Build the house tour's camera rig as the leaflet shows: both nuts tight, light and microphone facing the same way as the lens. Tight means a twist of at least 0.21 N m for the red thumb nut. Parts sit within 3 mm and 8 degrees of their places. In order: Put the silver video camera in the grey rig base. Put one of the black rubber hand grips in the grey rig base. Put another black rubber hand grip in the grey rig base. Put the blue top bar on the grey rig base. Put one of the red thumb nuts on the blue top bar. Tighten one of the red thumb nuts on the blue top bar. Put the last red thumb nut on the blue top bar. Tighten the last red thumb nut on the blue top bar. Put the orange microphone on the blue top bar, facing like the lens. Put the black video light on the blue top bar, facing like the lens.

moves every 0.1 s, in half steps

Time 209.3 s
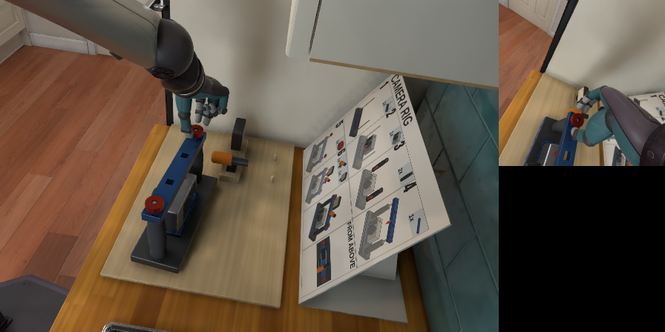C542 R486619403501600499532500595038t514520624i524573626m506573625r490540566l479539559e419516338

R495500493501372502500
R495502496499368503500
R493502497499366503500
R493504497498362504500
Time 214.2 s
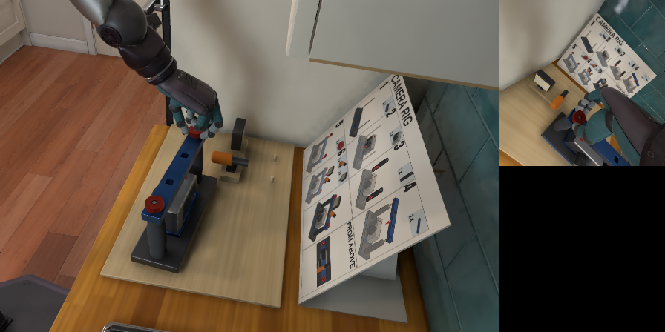C542 R486621402500600501600500495020t516529624i525564625m506564625r490543556l478541551e404500397

R496498501498566501500
R497496502498570501500t501516496m500491497e418626722
R497496502499574498500
R497494502499578498500t500514496i498490497m500493497
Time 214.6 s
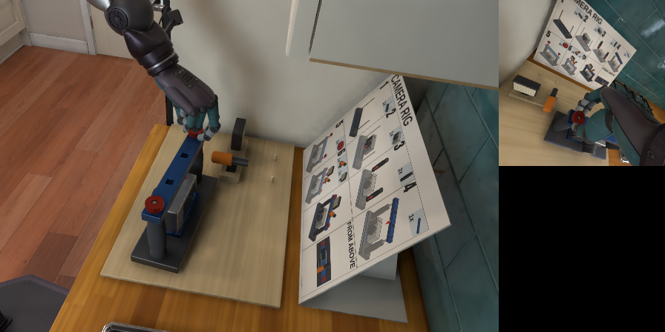C542 R486621402499600501593501464020t517528624i525564625m507563625r490543556l478541551e393514429

R498494504499580498500t500514496i498491498m499494498
R498496504497584499500t500513497i498492498m499495498
R497496502497590499500t500512497
R497496502497596499500t501511497i498493498m500495498
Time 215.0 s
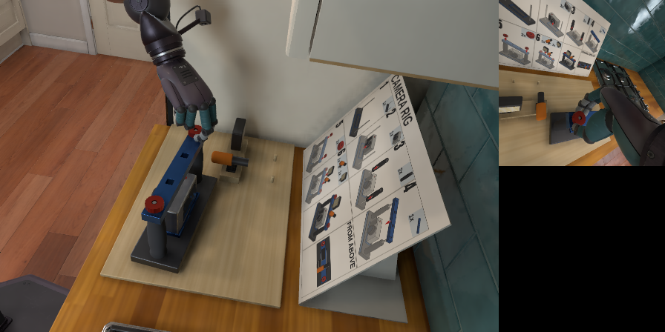C542 R486621403500600501565501424021t515528624i524564626m506564625r490543556l478541551e386538447

R496496501498604501500t501510497
R496498501500608500500i499494498m500495498e556596503
R497498499500614500500i499493498
R497498499500618500500t502511497i499492498m500494498
